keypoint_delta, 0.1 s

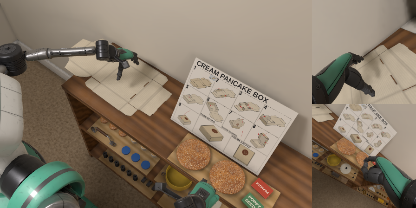R 132 1029 333, 0 100 0, 61 0 79, 0, tips 33 78 94, 29 110 121, 5 40 64, -10 38 59, -22 37 55. L -125 1082 929, 0 100 0, -64 0 -77, 96, tips 15 12 123, 21 -106 124, 4 -106 125, -13 -107 122, -28 -104 102. Base. Camera 1948, 0 82 57, 100 0 0

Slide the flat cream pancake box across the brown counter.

R500500500t500500500i500500500m500500500r500500500l501500501 L498524538501502500500500500 B500500500
